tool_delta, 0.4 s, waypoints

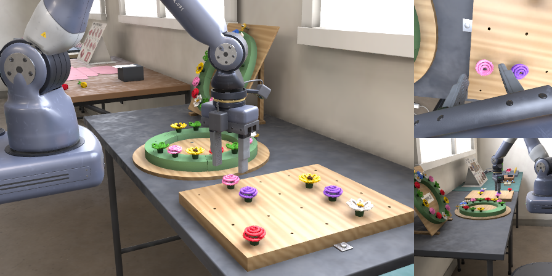R 39 317 878, 0 100 0, 75 0 -66, 56. Base. Camera 396, -1 29 96, 100 2 0

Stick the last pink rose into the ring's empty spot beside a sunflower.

R499502527499500500500 B500500500
